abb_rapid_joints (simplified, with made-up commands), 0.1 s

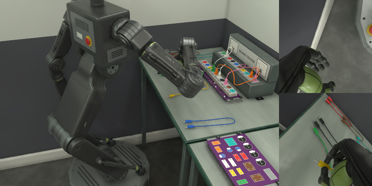R joints 27 56 -39 123 64 -70 -17, 382 -196 884, 5 -14 -99, 44 89 -11, 1, tips 18 35 106, 18 57 108, 6 45 63, -10 43 56, -22 42 51. L joints -34 11 -1 44 9 -29 37, -161 304 439, -69 -32 -65, -40 -58 71, 36, tips 15 -21 124, 21 -72 126, 4 -73 125, -12 -73 122, -27 -75 109. Torso joints 445. Base. Camera -649 -1121 1668, 52 65 -55, 77 -63 -1
T_ROB_R: MoveAbsJ [27.5,56.1,-38.7,123.4,64.1,-69.8,-16.6], v10, fine, tool0;
T_ROB_R: g_MoveTo 1.1;
T_ROB_R: Set_thumb [18.4,34.8,105.6];
T_ROB_R: Set_index [18.5,57.0,107.5];
T_ROB_R: Set_middle [6.1,44.8,63.0];
T_ROB_R: Set_ring [-9.8,42.5,56.0];
T_ROB_R: Set_little [-22.0,41.7,51.2];
T_ROB_L: MoveAbsJ [-33.5,10.8,-1.3,44.4,9.4,-29.2,37.4], v10, fine, tool0;
T_ROB_L: g_MoveTo 36.1;
T_ROB_L: Set_thumb [15.3,-21.3,124.5];
T_ROB_L: Set_index [21.0,-72.3,125.6];
T_ROB_L: Set_middle [4.1,-72.5,125.2];
T_ROB_L: Set_ring [-12.4,-73.0,121.7];
T_ROB_L: Set_little [-27.2,-75.4,109.2];
Set_torso [445.4];
Set_base [0.0,0.0,0.0];

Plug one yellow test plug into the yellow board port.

T_ROB_R: MoveAbsJ [31.6,53.3,-40.2,124.8,53.9,-73.9,-12.0], v200, fine, tool0;
T_ROB_R: g_MoveTo 0.0;
T_ROB_R: Set_thumb [18.9,38.2,104.2];
T_ROB_R: Set_index [19.5,52.0,105.5];
T_ROB_R: Set_middle [6.1,44.9,63.0];
T_ROB_R: Set_ring [-9.9,42.0,56.4];
T_ROB_R: Set_little [-21.4,40.9,51.8];
T_ROB_L: g_MoveTo 36.6;
T_ROB_L: Set_thumb [15.4,-21.1,124.5];
T_ROB_L: Set_index [21.0,-72.4,125.7];
T_ROB_L: Set_middle [4.1,-73.2,125.2];
T_ROB_L: Set_ring [-12.5,-72.9,121.7];
T_ROB_L: Set_little [-27.2,-76.0,109.5];
Set_base [-0.1,0.0,0.0];
